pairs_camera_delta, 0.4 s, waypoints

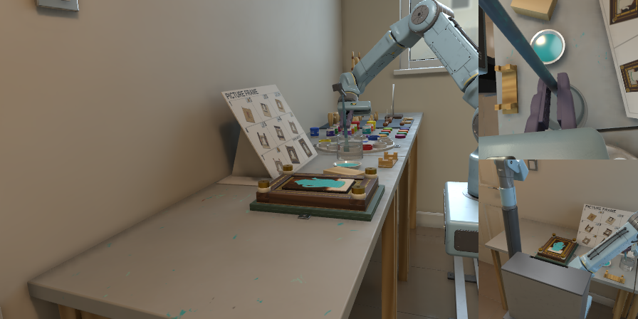R 344 -116 1317, -29 79 -54, -89 -3 45, 9. Base. Camera 304, -7 -98 -20

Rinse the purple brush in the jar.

position x=+25 y=-3 z=+6 grip=-9
